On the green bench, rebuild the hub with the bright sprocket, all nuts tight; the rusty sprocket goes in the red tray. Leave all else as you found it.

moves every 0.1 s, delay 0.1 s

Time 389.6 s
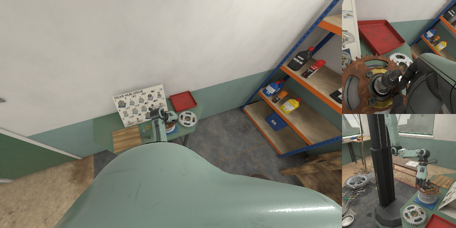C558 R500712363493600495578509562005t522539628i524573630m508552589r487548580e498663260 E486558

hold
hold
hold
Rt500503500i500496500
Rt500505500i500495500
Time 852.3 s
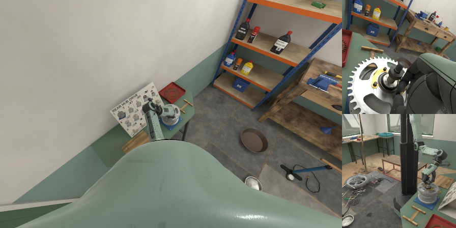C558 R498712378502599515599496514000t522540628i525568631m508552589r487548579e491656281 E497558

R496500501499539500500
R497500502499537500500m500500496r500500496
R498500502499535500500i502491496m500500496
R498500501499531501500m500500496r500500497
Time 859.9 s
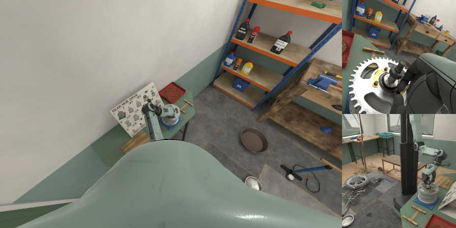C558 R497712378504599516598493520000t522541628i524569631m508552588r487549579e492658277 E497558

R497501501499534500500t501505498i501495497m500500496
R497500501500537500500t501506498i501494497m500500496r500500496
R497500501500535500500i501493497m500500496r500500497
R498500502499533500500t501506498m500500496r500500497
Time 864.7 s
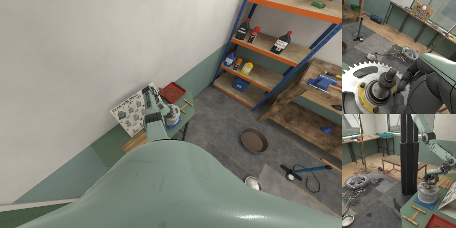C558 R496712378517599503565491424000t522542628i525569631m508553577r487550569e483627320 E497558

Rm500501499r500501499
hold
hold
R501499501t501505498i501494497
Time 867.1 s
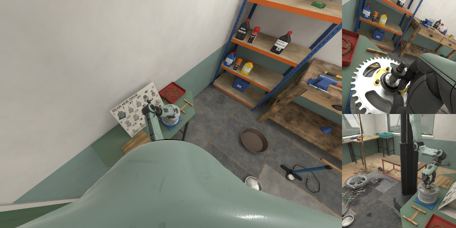C558 R498712379503599516595492531004t522540628i524573631m508553589r487548579e494659274 E497558

R499500500500502500500t500504500i500495500
R499500500500502500500t500499500i501495500
R500501500500504500500t500500499i500499499
R500501500500509500500t501503498i501496497m500500499r500500499
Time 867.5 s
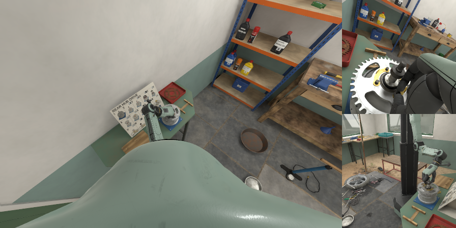C558 R498712378504599516596492527001t522541629i524569631m508553589r487548579e493659275 E497558

R498501500500517500500t501507497i501493496m500500496r500500496
R497500501500528500500t501509496i502492496
R497500501499536500500m500500496r500500496
R497500501499536500500m500500496r500500497
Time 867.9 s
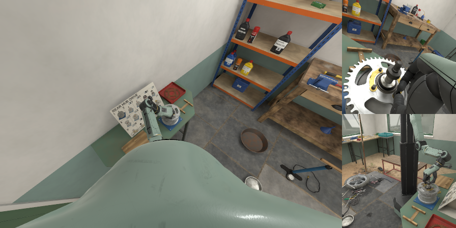C558 R497712378509599514599492488000t522542628i525569631m508553585r487548575e488653288 E497558

R497500502499533500500m500500496r500500497
R498500502499531500500m500500496r500501497
R499500502500525500500
R499500502500520500500m500500496r500501497
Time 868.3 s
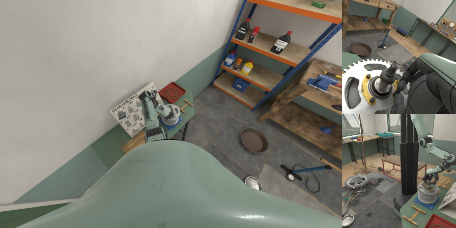C558 R497712378515599508584492446000t522542628i525569631m508553580r487549572e484641306 E497558

R499500502500517501500
R500500502499517501500i501491495m500501497r500501497
R500500502499517501500
R500500502500513500500
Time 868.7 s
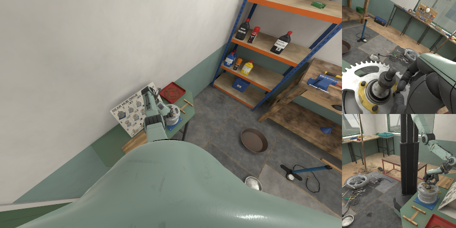C558 R496712378516599503567491426000t522542628i525569631m508554576r487550568e483629318 E497558

R501500501500506500500r500502499
R501500501
hold
hold
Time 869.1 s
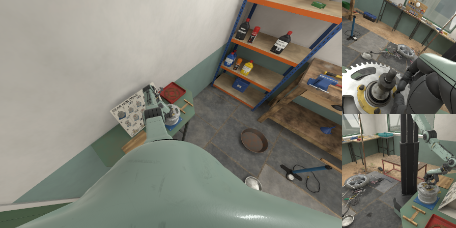C558 R496712378517599503563491423000t522542628i525569631m508554576r487552567e483626321 E497558

R501499501t501504498i501495498
R501498501500499501500t501500500i500499500
R501497501500493501500t500499500i500501500
R501498500500486500500
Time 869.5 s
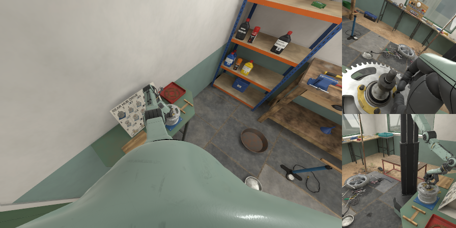C558 R497711379516599503567492426001t522542628i525570632m508554576r487552567e484629318 E497558

R500499499500482500500t500498500i500501499
R500499498501482500500t500497500i499504500m500499505r500498504
R500500498501481499500t500498500i499503500m500498508r500498506
R501501499500476499500m500498509r500499506
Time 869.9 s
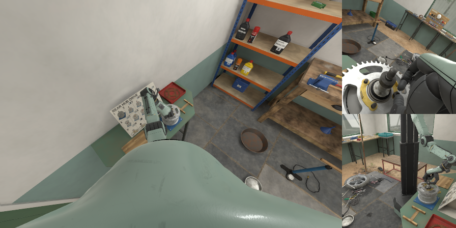C558 R497711378514599508585492447004t522539628i524573631m508552581r487550571e484641306 E497558

R501501499500472500500m499500507r500499507
R501501499500470500500m499501505r500499506
R502501499501467499500m500500503r500498505
R503503499501462500500m500500502
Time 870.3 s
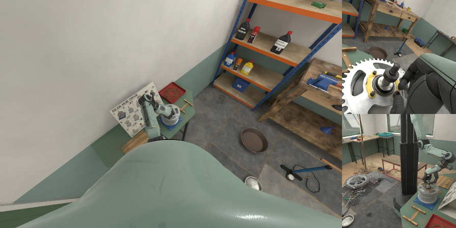C558 R497711378509599513599492491005t522539628i524574631m508552588r487549579e488653288 E497558

R503504499501459500500
R502502500501472500500
R501501500501489500500
R499501501
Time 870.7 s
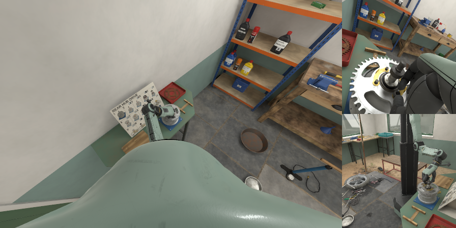C558 R497712379503599516595492531005t522539628i524574631m508552589r487548580e493659274 E497558

hold
R500500500
hold
Rt500502500i500497499
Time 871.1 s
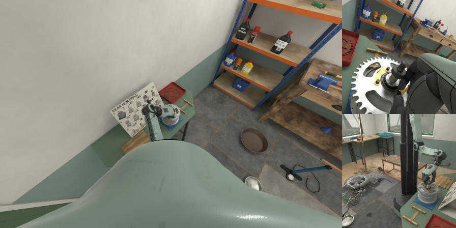C558 R498712378503599516595492531005t522539628i524574631m508552589r487548580e494659273 E497558

R500501500500501500500t501505501i501495500
R499501501500502500500t500504500i500495500
R499500501500502500500t500500501i501495500
R500500500500504500500t500499499i500499499
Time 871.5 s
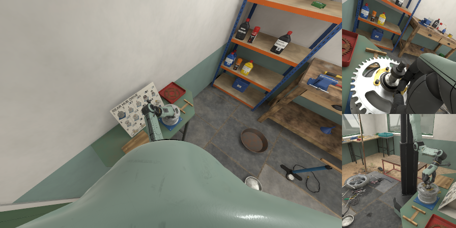C558 R498712378504599516595492529000t522542629i524570631m508552589r487548580e494659274 E497558

R500501500500509500500t501503498i501496498m500500499r500501499
R499501500500517500500i501496497m500500496r500500497
R497500501500527500500t501505498i501495498r500500496
R497500501499535500500t501506498i501494497m500500496
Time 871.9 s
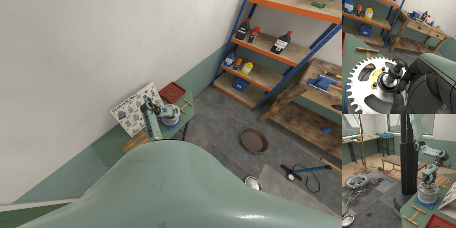C558 R497712378507599515600492504000t522542628i525569631m508552586r487548577e490655283 E497558

R497500501499535500500i501493497m500500496r500500497
R498500502499533500500t501506497m500500496r500500497
R498500502499531500500t501507497i501492496m500500496r500500497
R498500501499526500500i501491496m500500497r500501497
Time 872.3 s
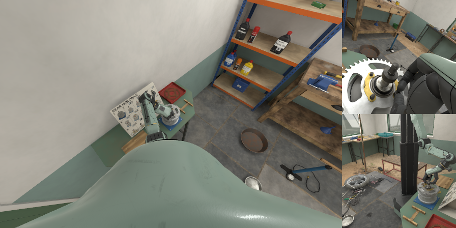C558 R497712378514599509589492454000t522542628i524569631m508552581r487548573e484643303 E497558

R499500502500520501500t502508496i502491495m500501497r500501497
R499500502500517501500
R499501501500517500500i502490495m500501497r500501497
R499501502500517500500
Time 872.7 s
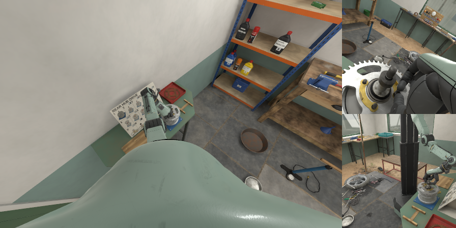C558 R496712379516599505572492431000t522542628i525569631m508553578r487550570e483633315 E497558

R500500502499513501500
R501500501499507501500t501508496r500502499
hold
hold
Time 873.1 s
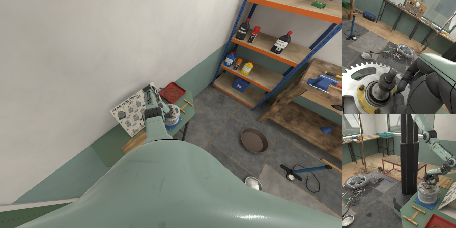C558 R496712378517599502563491422000t522542628i525569631m508553576r487552568e483625321 E497558

R500499501t501507497i501492496
R500498501500498500500t500503499i500497499
R500497501500492500500t500499500i500501500
R501498500500486500500
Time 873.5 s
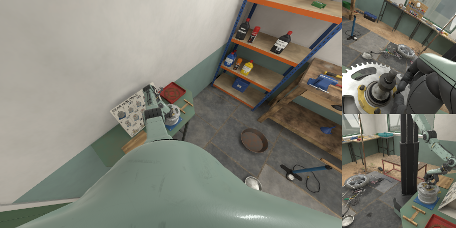C558 R496711378516599503567491426000t522542628i524570632m508553576r487552567e483629318 E497558

R501499499501483500500t500498500i500501499
R500499498501482500500t500497500i500503499m500500502r500499502
R500500498500481500500m500499507r500498506
R501501499500477500500m500498509r500499506
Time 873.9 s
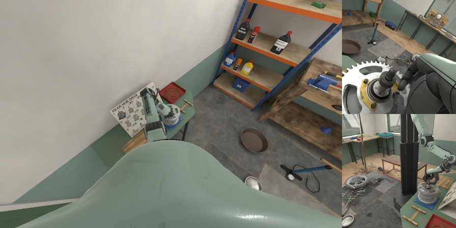C558 R497711378514599508584492447004t522539628i524573631m508553579r487551570e484641306 E497558

R502501499500472499500m500499509r500499507
R501501499500470499500m500500506r500499506
R501501499501468500500r500498505
R502503499501463500500m500501502
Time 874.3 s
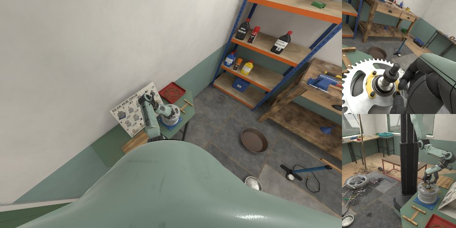C558 R497711379509599513599492489005t522539628i524573631m508552588r487549578e488652289 E497558

R503504499501459500500
R503502500501470500500
R501501500501487500500
hold
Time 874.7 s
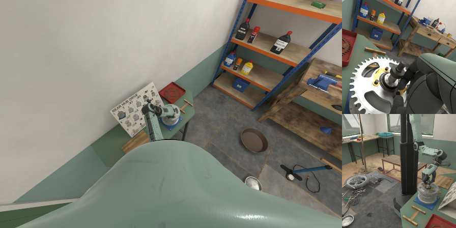C558 R497712379503599516595492532005t522539628i524573631m508553589r487548579e493659274 E497558

hold
hold
R501500499
R501500499500501500500t501502500i500498500
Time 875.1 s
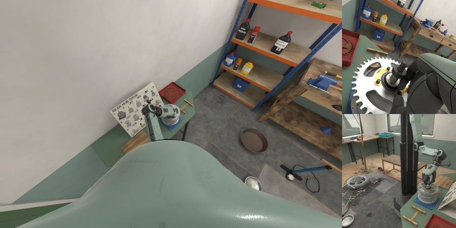C558 R498712378503599516595492532005t522539628i524573631m508553589r487548579e494659273 E497558

Rt500505500i500495500
R500500501500501500500
R500500500500502500500t500504500i500495500
R500500500500504500500t500499500i500499500
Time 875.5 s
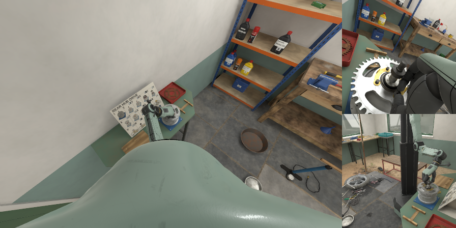C558 R498712378503599516595492529000t522542629i524569631m508553589r487548579e494659274 E497558

R500501500500508500500t501502498i501496498m500500499r500500499
R499501500500516500500t501506497i501493496m500500496r500500497
R498501501500527500500t501508496i501492495r500500496
R497500501499535500500m500500496
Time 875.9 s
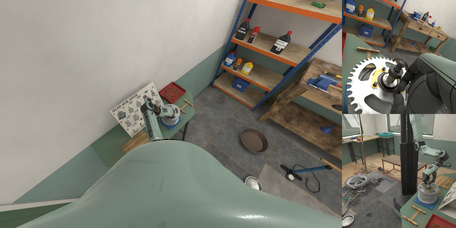C558 R497712379507599515600492505000t521542628i524569631m508553586r487548576e490656283 E497558

R497500501499535500500t502509496i502491495m500500496r500500497
R497500501499533500500m500500496r500500497
R498500501500531500500m500500496r500500497
R498500502500526500500m500500496r500501497
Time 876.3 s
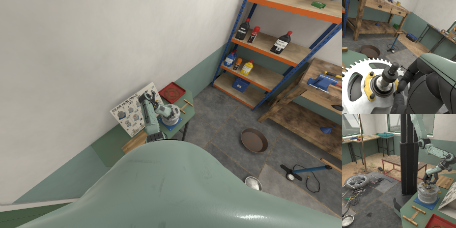C558 R497712378514599510589492455000t522542628i525569631m508553581r487548573e484644302 E497558

R498500502499520500500
R499500502499517501500m500500497r500501497
R499500502500517501500
R499500502500517501500m500501498r500501498
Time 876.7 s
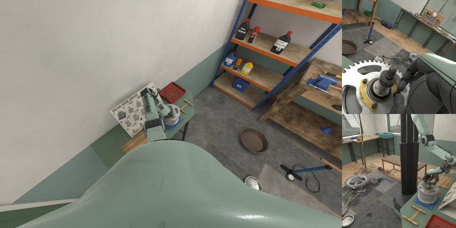C558 R496712378516599505573492432000t522542628i525569631m508553577r487549569e483633314 E497558

R499500502500514501500
R500500501500508500500r500502499
hold
hold
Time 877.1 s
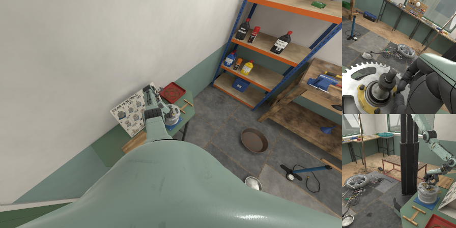C558 R496712378517599503563492423000t522542628i525569631m508554576r487551568e483626321 E497558

R501499501t501507497i501491496
R501497501500499501500t501503499i501496498
R501497501500492501500t501500500i501500500
R500498500500486500500t500499500i500501500
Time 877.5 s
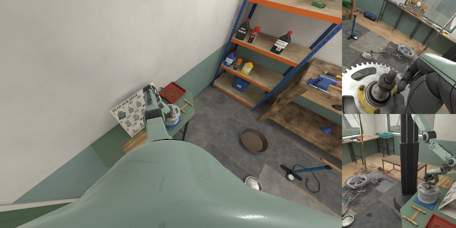C558 R497711378515599504567492426001t522542629i525570632m508554576r487552568e484630317 E497558

R500499499500483499500
R500500499500482499500t500498500i500503500m500500501r500499501
R501500499500481500500t500497500i499504499m500499506r500498506
R502500499500477500500t500498500m500498509
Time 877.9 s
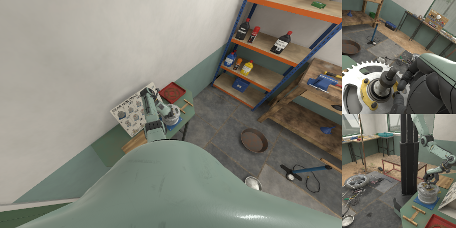C558 R497711379514599507584492447004t522540629i525572631m508553578r487550570e484640306 E497558

R502500498500473500500m500498509r500499507
R501501498501470500500m500500507r500499506
R501502499501467500500m500500503r500499505
R502503499501463499500m500501502
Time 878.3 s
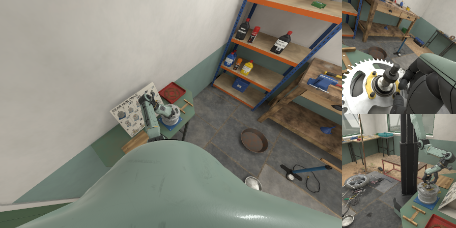C558 R497711378509599513599492490005t522539629i524574630m508552588r487549578e488652289 E497558

R502504500501459500500m500501502
R502503500501470500500r500500501
R501500500501488500500
R499500501501497500500
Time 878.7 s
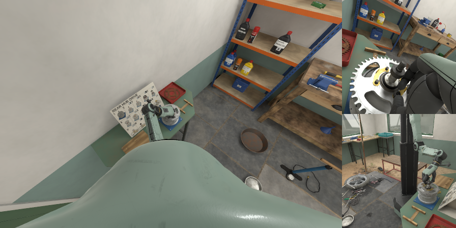C558 R497712379503599516595492531005t522539629i524574630m508553590r487548580e493659274 E497558

R499502501
hold
hold
R501500499500501500500t500504500i500496500
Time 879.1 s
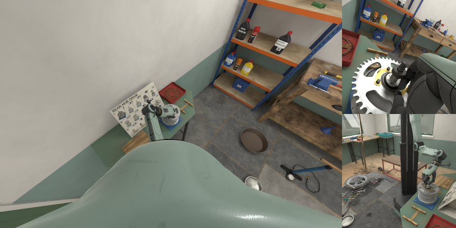C558 R498712379503599516595492532005t522539629i524574630m508553590r487548580e494659273 E497558

R501500500500502500500i501495500
R500500501500502500500t501504500i501495500
R499501500500502500500t501499500i501495500
R500500500500506500500i500498500
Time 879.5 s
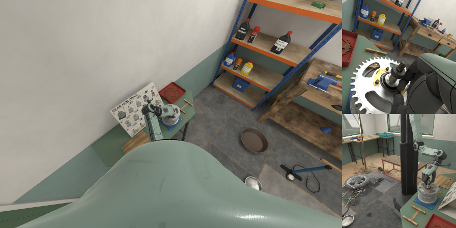C558 R498712378504599516595492529000t522542629i525569631m508553590r487548580e493659274 E497558

R500500500500511500500t500501498i500497498m500500499r500500499
R498501500500521500500t501506497i501495496m500499496r500500497
R497501500499532500500t501509496i502492495r500500496
R496500501499536500500t501508497m500500496r500500496
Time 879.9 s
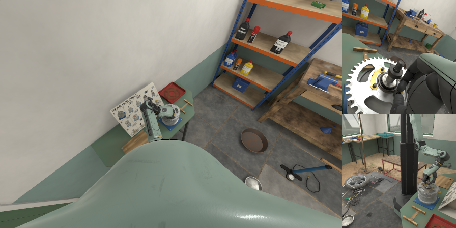C558 R497712378508599514600492498000t522542628i525569630m508552586r487549577e489654285 E497558

R497500502499534500500t501508497m500500496r500500497
R498500502500532500500i501491496m500500496r500500497
R498500502500529500500m500500496r500500497
R498500502499523501500m500500496r500501497
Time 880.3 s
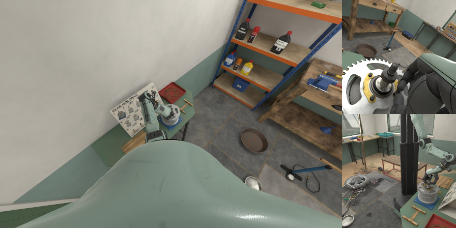C558 R497712378515598509587492451000t522542628i525569631m508552582r487549573e484642304 E497558

R499500502499518501500m500500496r500501497
R499500502500516501500
R499500502500516500500m500501497r500501497
R499500502500516500500
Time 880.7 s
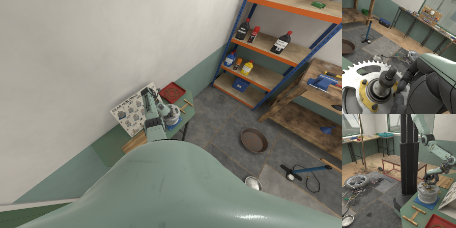C558 R496712379516599505571492430000t522542628i525569631m508553577r487550570e483632316 E497558

R500500502500512501500
Rm500501499r499502499
hold
hold
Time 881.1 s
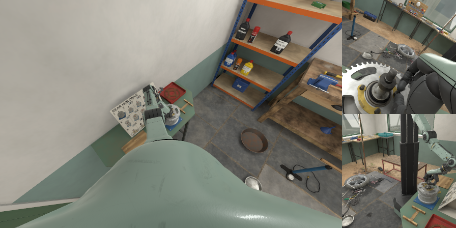C558 R496712379516599503563492423001t522542628i525569631m508554575r486552567e483626321 E497558

R500499501t501505498i501493497
R500498501500499500500t500502499i500498499r500499500
R500498501500493500500t500499500i500501500
R501498500500486500500
